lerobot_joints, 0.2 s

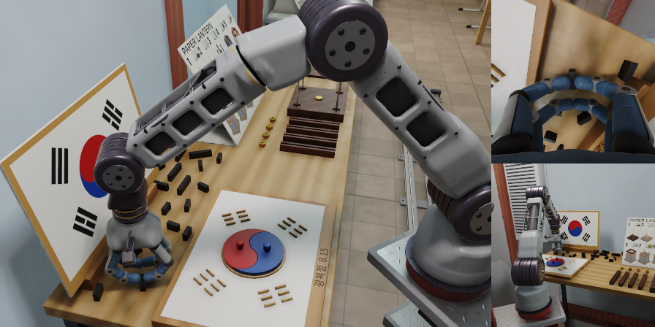R joints 23 37 90 0 53 -1, 882 -241 15, -1 0 -100, 93 -37 -1, 4, tips 18 -11 131, 18 10 131, -18 7 130, -18 -6 130. Torso joints 248. Base. Camera 1004 362 666, -41 -72 -57, -87 49 0
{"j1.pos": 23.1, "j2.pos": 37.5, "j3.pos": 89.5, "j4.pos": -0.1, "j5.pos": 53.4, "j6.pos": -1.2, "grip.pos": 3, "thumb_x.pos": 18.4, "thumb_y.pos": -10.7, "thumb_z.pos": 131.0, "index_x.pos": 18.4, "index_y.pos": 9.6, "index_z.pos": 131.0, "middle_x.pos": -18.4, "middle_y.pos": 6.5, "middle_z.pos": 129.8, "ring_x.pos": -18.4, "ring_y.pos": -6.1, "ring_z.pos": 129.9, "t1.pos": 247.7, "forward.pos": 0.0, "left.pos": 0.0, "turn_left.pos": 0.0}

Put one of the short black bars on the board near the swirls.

{"j1.pos": 23.2, "j2.pos": 35.5, "j3.pos": 89.8, "j4.pos": -0.1, "j5.pos": 55.2, "j6.pos": -2.4, "grip.pos": 0, "thumb_x.pos": 18.4, "thumb_y.pos": -7.5, "thumb_z.pos": 129.5, "index_x.pos": 18.4, "index_y.pos": 2.6, "index_z.pos": 127.6, "middle_x.pos": -18.4, "middle_y.pos": 3.2, "middle_z.pos": 128.0, "ring_x.pos": -18.4, "ring_y.pos": -2.8, "ring_z.pos": 128.1, "t1.pos": 247.7, "forward.pos": -0.2, "left.pos": -0.2, "turn_left.pos": 0.0}
